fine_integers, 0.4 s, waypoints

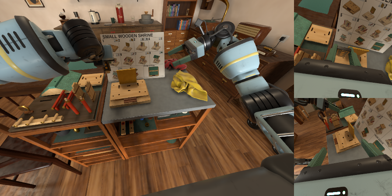R 657 -217 1027, 14 88 -45, 99 -16 -1, 110. L 700 107 1017, 77 2 -64, 2 -100 -1, 35. Base. Head -10 46. Camera 218 -14 1233, 68 -12 -72, -17 -98 0
65666,-21750,102743,-16841,-14273,-10317,11000,69968,10705,101697,-28339,-217,-13266,3509,0,0,0,-1747,8027

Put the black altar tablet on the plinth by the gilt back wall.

65668,-21760,102730,-16838,-14267,-10319,11000,71989,2698,97277,-28333,-407,-13388,0,3,4,0,-1747,8032
